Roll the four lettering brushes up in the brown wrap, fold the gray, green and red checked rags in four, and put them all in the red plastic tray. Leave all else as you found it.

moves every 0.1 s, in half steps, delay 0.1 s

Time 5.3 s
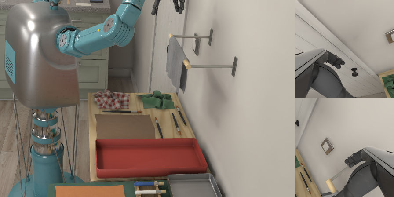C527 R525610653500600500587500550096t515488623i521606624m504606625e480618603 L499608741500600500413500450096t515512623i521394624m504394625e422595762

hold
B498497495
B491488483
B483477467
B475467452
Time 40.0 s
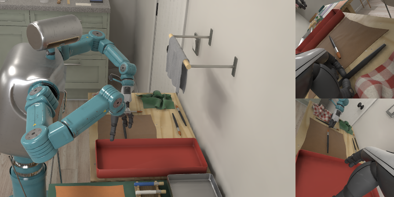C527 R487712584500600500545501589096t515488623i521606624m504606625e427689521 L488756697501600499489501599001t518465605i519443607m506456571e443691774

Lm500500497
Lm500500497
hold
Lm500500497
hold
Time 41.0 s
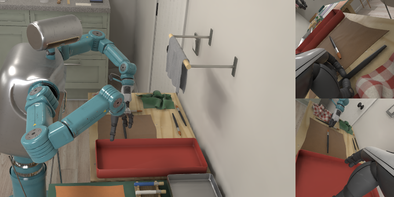C527 R487712584500600500545501589096t515488623i521606624m504606625e427689521 L488754697501600499489501599000t518465606i519444607m506456564e443691774

L500476500
L501474498
L501472498
L501472498500498500500
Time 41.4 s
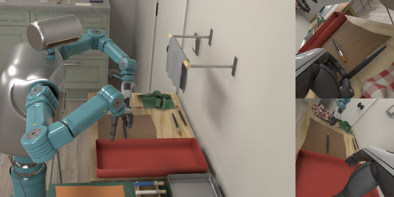C527 R487712584500600500545501589096t515488623i521606624m504606625e427689521 L488749697501600499489501599000t518465606i519444607m506456564e443688775

L499474497499494502500
L499478494499492502500
L499482490500488500500
L500488486500484500500
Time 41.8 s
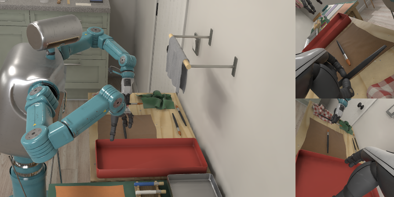C527 R487712584500600500545501589096t515488623i521606624m504606625e427689521 L488744695500600499483501598000t518465606i519444607m506456564e442686775

L500492483500482500500e502480497
L498494482500480500500
L497496479500478500500
L497496479500476500500
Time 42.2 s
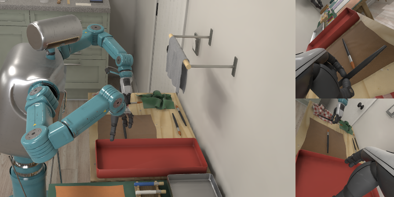C527 R487712584500600500545501589096t515488623i521606624m504606625e427689521 L488742691500600499468501595000t518465606i519444607m506456564e443682774

L497494479500476500500
L497496479500476500500
L498494477500474500500
L498496477500474500500i501504499m500499500
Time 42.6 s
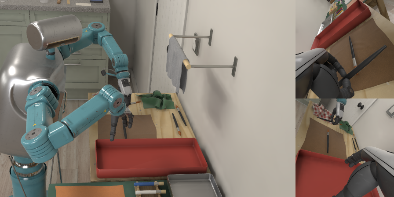C527 R487712584500600500545501589096t515488623i521606624m504606625e427689521 L487741687500600499451501587000t518465606i519444607m506456564e445679772

L498496477500476500500
L497496479499476502500e515486481
L497498479500474500500
L500500478500474500500
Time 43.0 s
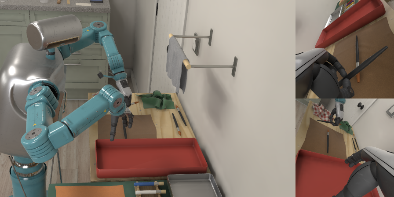C527 R487711584500600499545501589096t515488623i521606624m504606625e427689521 L487741682500600500436500576001t518465606i519444608m506455564e448676768

L500502478500474500500
L500504478500476500500
L498504477500476500500
L500504478500474500500
